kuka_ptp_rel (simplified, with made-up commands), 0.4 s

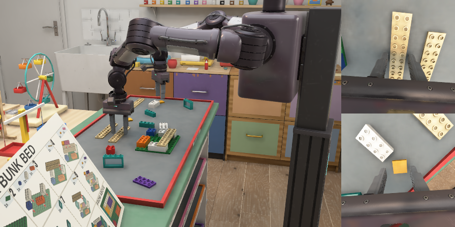R joints 98 22 -131 44 -66 32 -118, 645 -312 49, 0 1 -100, 81 -58 0, 45. L joints 98 20 -120 70 -66 16 66, 579 147 27, 0 0 -100, 97 24 0, 40. Torso joints 686. Base. Camera -184 1219 530, 43 -85 -32, -89 -45 0

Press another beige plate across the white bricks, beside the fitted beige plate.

L: PTP_REL {A1 0.13, A2 0.04, A3 0.12, A4 0.26, A5 -0.14, A6 -0.05, A7 0.16}
L: GRIP(14.5)
